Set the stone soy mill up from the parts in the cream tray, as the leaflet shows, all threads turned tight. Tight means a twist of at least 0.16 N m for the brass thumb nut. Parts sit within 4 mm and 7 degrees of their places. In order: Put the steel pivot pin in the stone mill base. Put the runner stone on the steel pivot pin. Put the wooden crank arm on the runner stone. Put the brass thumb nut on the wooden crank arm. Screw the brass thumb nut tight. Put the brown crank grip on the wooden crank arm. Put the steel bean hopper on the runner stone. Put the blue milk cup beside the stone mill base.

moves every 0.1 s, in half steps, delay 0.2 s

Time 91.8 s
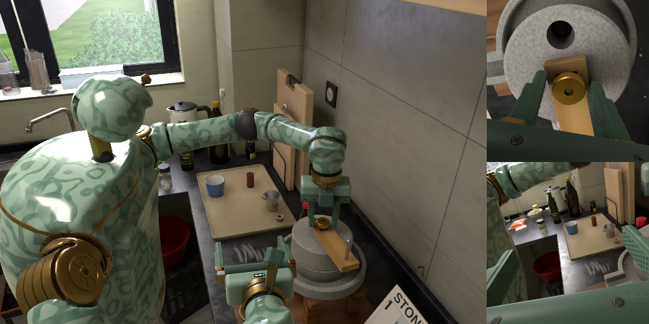C529 R503623388487508599599502513110e459657300 L545649430500600500600500509044e504606489

L498500499498386499500
L498500499498414499500
L499500502500460500500
hold
hold
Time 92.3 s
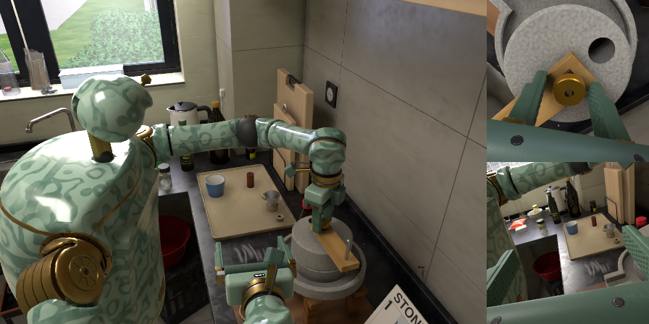C529 R503623388487508599599502513110e459657300 L545649430500600500559500581044e505610489

hold
L498500499500500500460
L498500499500500500460
L500498500500500500460
L498498499500500500490
L498498499500528500490
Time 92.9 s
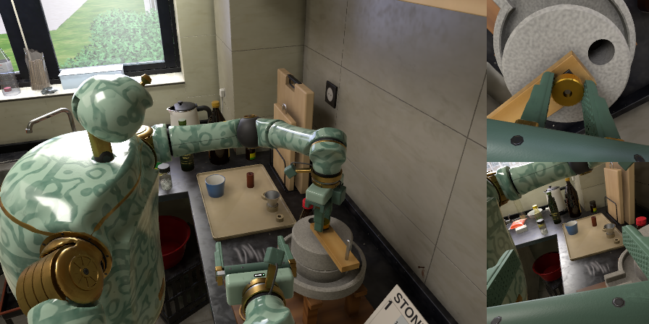C529 R503623388487508599599502513110e459657300 L545649430500600500559500581030e505610488

L498498499500574500490
L498498499502604501500e499488502
L498498499502612501500
L498498499502616501500
L498498499503616502500
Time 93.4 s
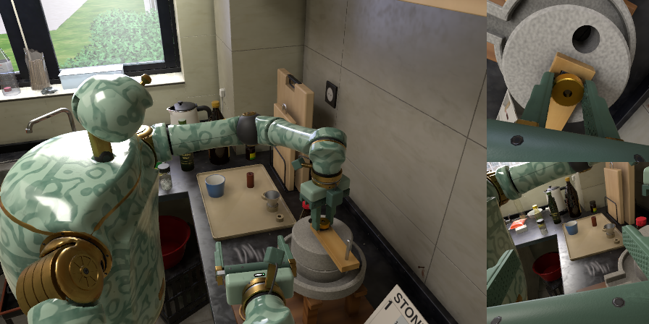C529 R503623388487508599599502513110e459657300 L545649430500600500597500524030e505608489

L496498499504616501500
L496496499502614501500
L496496499502616501500
L496496499503614502500
L496496499504614501500
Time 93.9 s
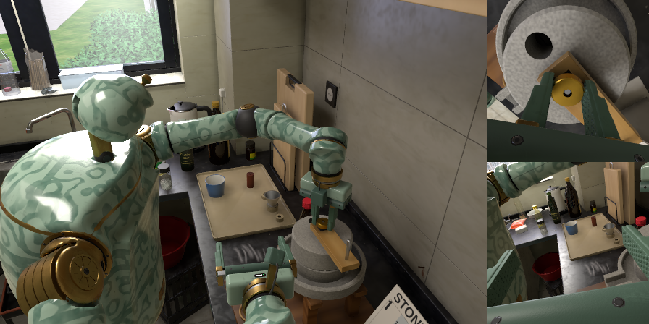C529 R503624388487508599599502513110e459657300 L546649430500600499564499423030e504602490

L494496501504614501500
L494496501503616502500
L494496501503616502500
L495496504504616501500
L495496504504616501500e498492499
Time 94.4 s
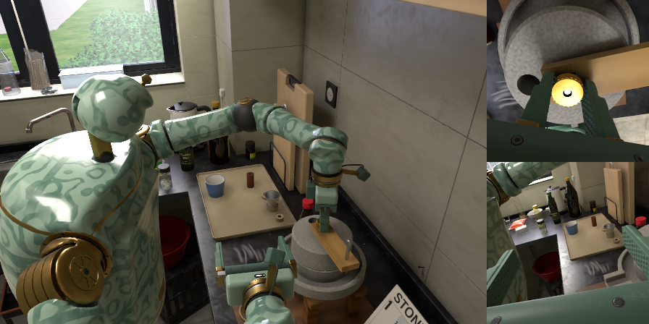C529 R503623388487508599599502513110e458657300 L545649429500600499460499408030e503597490

L495496504506614499500
L496496505506614499500
L496496505506616499500
L496496505506616499500
L498494506504614498500
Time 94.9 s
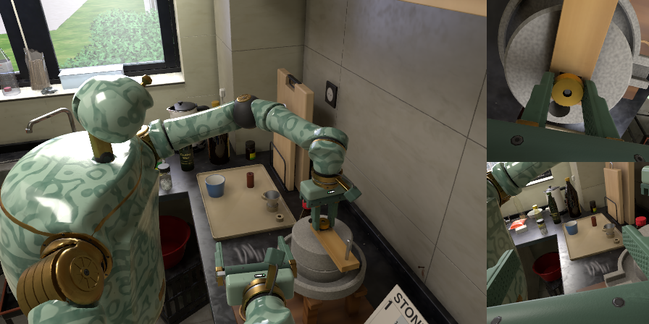C529 R503623388487508599599502513110e459657300 L545650429500600499400499495030e502595489

L499494504503614500500
L499494504503614500500
L501494506504616498500
L501494506506614499500
L502494504506614499500
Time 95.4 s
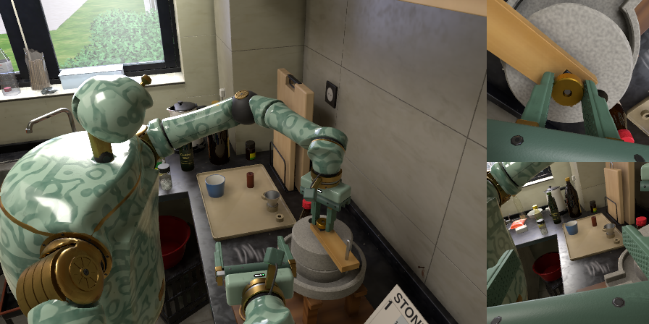C529 R503623388487508599599502513110e459657300 L545650429500600499451501587030e502592489

L502494504503588500500
L502494504503542500500
hold
hold
L500494503501498498514
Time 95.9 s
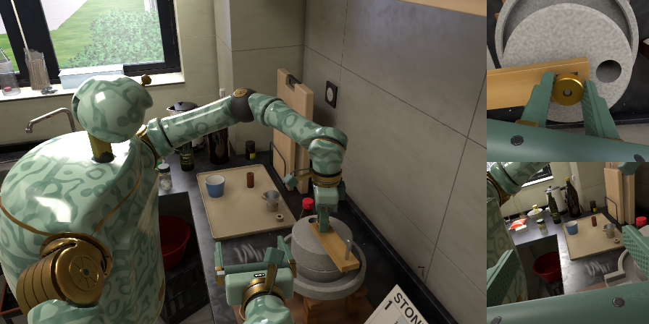C529 R503623388487508599599502513110e459657300 L545650430499600499511501599030e501591489

hold
hold
hold
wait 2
L502496501501500498500
L500500500
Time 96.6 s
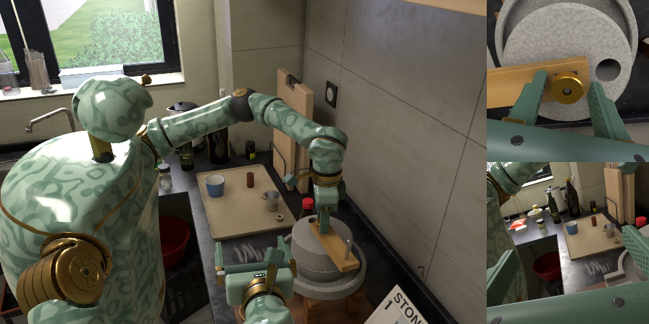C529 R503623388487508599599502513110e459657300 L545649430500600500511500599044e501590489

L500500500500492500500
L499500502500450500500
L497498500498406499500
L497498500498388499500
L499500502497386500500e504516505
